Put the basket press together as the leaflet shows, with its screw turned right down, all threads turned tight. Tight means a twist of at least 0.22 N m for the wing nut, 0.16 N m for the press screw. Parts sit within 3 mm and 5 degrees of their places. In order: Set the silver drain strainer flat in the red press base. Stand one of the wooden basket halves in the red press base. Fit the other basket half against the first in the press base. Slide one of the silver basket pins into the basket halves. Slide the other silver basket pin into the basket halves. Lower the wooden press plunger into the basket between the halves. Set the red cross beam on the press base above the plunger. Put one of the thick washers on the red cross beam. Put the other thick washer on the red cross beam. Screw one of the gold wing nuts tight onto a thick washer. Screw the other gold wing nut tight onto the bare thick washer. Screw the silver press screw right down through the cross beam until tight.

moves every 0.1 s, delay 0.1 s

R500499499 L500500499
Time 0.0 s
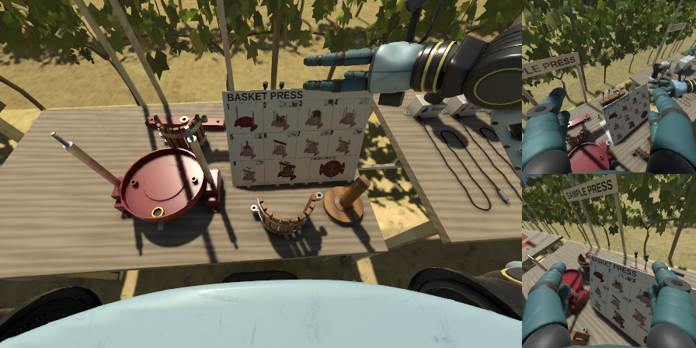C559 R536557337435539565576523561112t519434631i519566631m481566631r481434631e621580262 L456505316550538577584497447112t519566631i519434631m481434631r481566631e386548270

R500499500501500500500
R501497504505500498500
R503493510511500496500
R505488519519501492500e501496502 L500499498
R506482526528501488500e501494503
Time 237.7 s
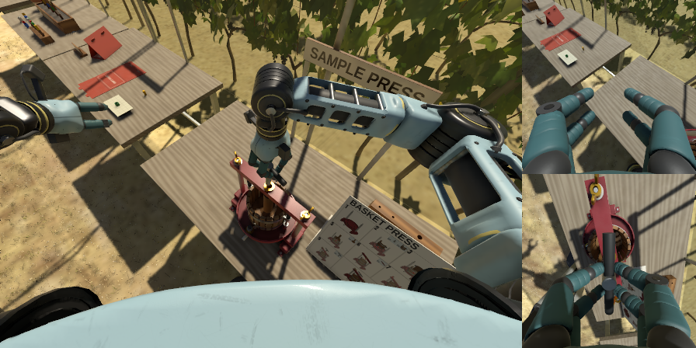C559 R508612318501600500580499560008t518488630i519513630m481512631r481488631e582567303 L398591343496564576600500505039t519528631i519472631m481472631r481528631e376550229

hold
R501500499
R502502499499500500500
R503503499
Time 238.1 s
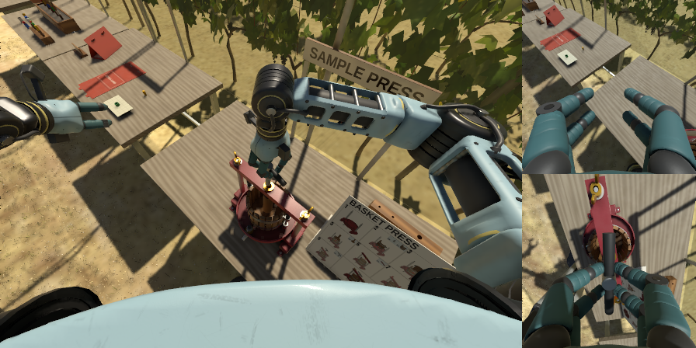C559 R508612318501600500579499561008t518488630i519513630m481512631r481488631e582567302 L398592343496564576600500505039t519528631i519472631m481472631r481528631e376550229

R503504500
R502506499
R502509499
R501512498
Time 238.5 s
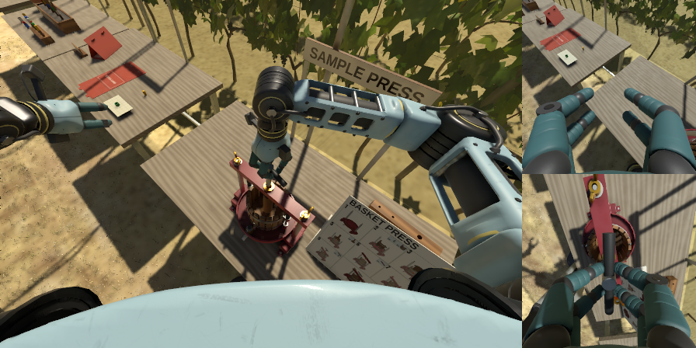C559 R509613319501600499579500561008t518488630i519513630m481512631r481488631e582568302 L398591343496564576600500505039t519528631i519472631m481472631r481528631e376550229

R501512499500503499500
R501508499500520500500
R501503499500538500500
R500500499500552501500
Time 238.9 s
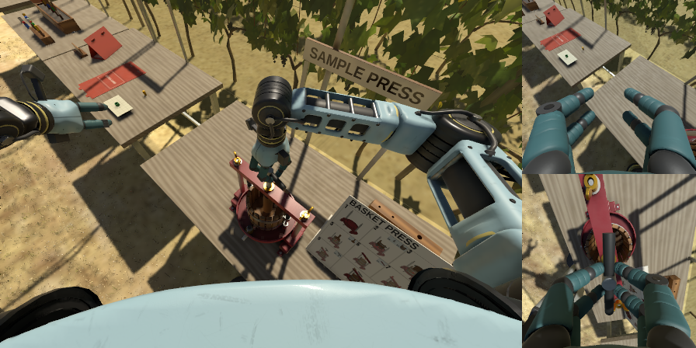C559 R509618318502600499583499556008t518488630i519513630m481512631r481488631e582570302 L398591344496564576600500505039t519528631i519472631m481472631r481528631e375550229

R500501499500557500500
R500500499500558500500
R500500499500555500500
R500500499500538500500
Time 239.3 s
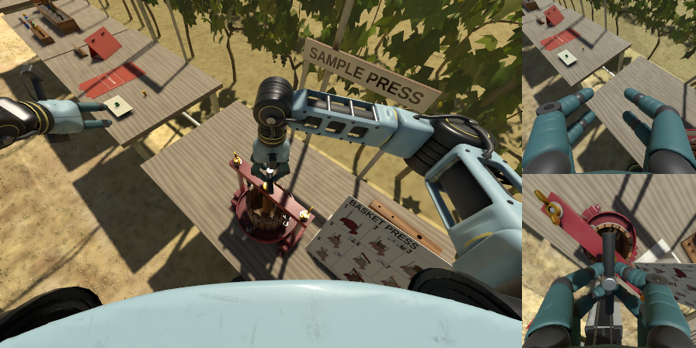C559 R509618319500600498600500503008t518488630i519513630m481512631r481488631e582572301 L398591344496564576600500505039t519528631i519472631m481472631r481528631e375550229

R500500499500520500500
hold
hold
hold
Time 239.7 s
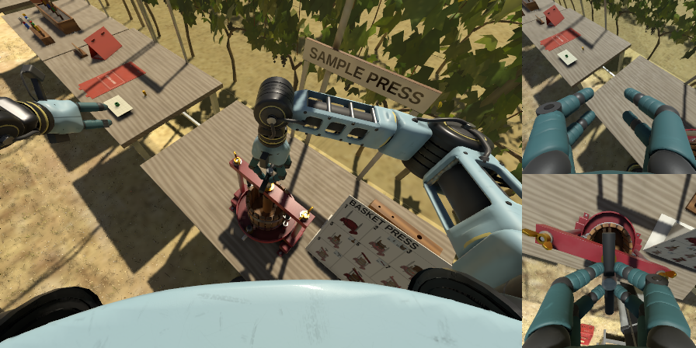C559 R509618318500600498592499461008t518488630i519513630m481512631r481488631e582573301 L398591344496564576600500505039t519528631i519472631m481472631r481528631e375550229

R500500499t501513494i499477488m499475486r499523488
Rt500504498i500492497m500491496r500508497
Rt500499500i500501500m500501500r500499500
Rt500497500i500503500m500503500r500497500
Rt500495500i500504500m500504500r500495500
Rt500493500i500505500m500506499r500493500
Rt500496501i500505500r500495500
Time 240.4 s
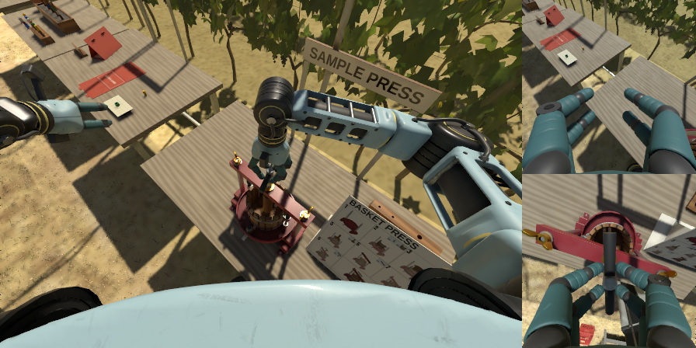C559 R509618319500600498592499461014t519485630i519516631m481516632r481485631e582573301 L398591344496564576600500505039t519528631i519472631m481472631r481528631e375550229

Ri500503500
R502498499t500494501i500507500m500507500r500493500
R502489499499500501500t500486500i500514500m500514500r500486500
R501479499497498503500
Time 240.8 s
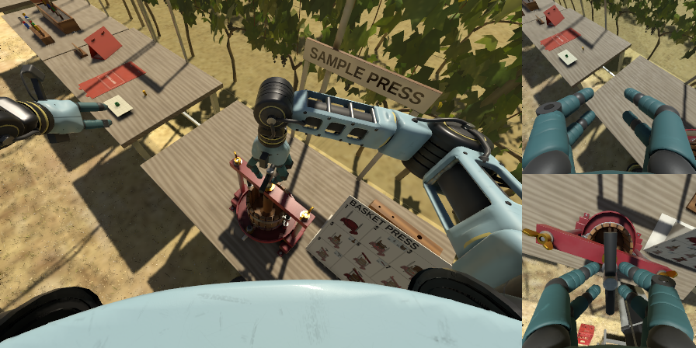C559 R509618318500600498592499461026t519479631i519521631m481522631r481479631e582573301 L398591344496564576600500505039t519528631i519472631m481472631r481528631e376550229

R502476497489494509500
R502481494480489515500t500497500
R503487493473485520500
R503490492471483523500
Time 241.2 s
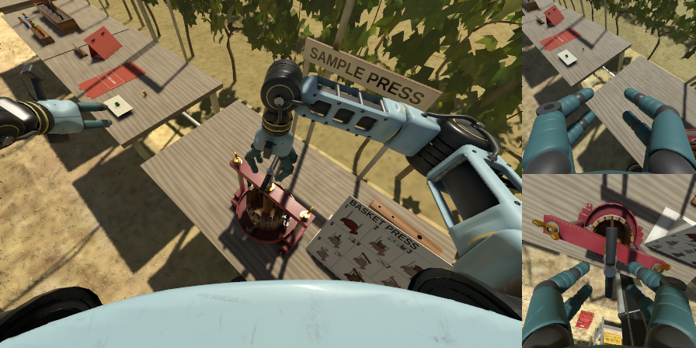C559 R509611318492599486594503467051t519467631i519533631m481534631r481467631e585572301 L398592344496564576600500505039t519528631i519472631m481472631r481528631e376550229

R503492492470483524500
R502494492471483524500
R501501493475486520500e493510499
R501509494482490515500e493508500
